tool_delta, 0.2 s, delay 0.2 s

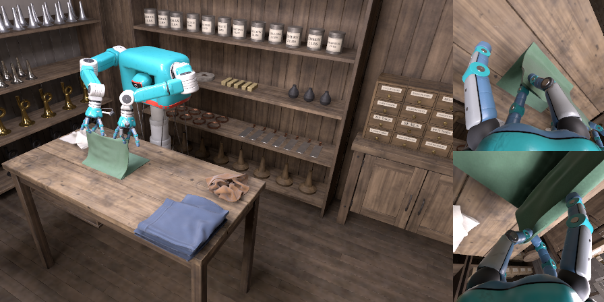R -671 800 1543, -14 93 -33, -47 -36 -81, 0, tips 0 0 122, 76 0 122, 0 13 122, -75 0 122. L -465 789 1431, -10 98 -19, -48 -22 -85, 0, tips 0 8 125, 76 0 122, 0 -5 128, -76 0 122. Base. Camera 1774, 2 50 86, 100 -3 0

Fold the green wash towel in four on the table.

R499462512508498500500t500523481i501500499m500468474r500500500 L500462517495500500500t500469475m500546459r500500500
